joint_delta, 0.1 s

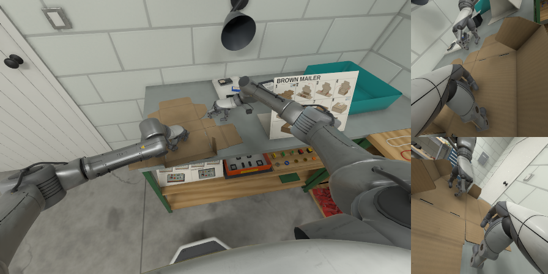R joints 50 39 -44 57 113 -60 -75, 732 -216 812, 8 29 -95, 23 93 30, 28, tips 15 20 122, 16 82 123, 7 47 80, -11 43 72. L joints 49 32 -73 96 37 -48 32, 623 -7 787, 1 -1 -100, -66 75 -1, 28, tips 15 -20 122, 16 -82 123, 7 -47 80, -11 -43 72. Torso joints 751. Base. Head -13 51. Camera 127 -17 1444, 61 -14 -78, -23 -97 0

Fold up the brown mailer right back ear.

R503495501488500496495501t500500500i501500500m500500500r500500500 L495494493486501507494501t500500502i500497502m500500500r500500500 T499 B500500500
